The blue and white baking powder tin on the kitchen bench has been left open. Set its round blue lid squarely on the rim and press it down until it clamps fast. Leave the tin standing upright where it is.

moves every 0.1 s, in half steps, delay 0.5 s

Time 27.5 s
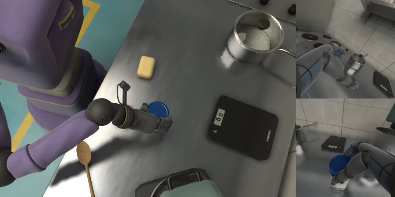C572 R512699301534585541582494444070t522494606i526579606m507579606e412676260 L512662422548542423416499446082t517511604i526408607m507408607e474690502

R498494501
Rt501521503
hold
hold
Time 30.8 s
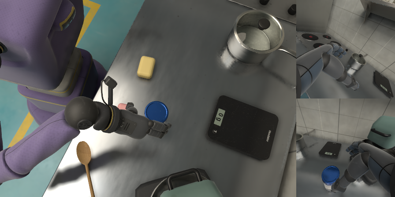C572 R505674293532586540582495444083t517483601i526598603m507598603e407668258 L512662421548542423416499446082t517511604i526408607m507408607e474689502

hold
hold
hold
hold
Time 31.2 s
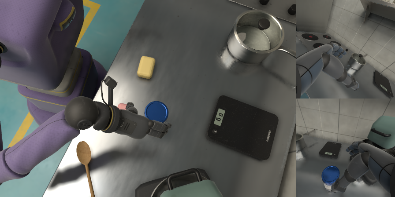C572 R505674293532586540582495444083t517483601i526598603m507598603e407668258 L512662421548542423416499446082t517511604i526408607m507408607e474689502

done
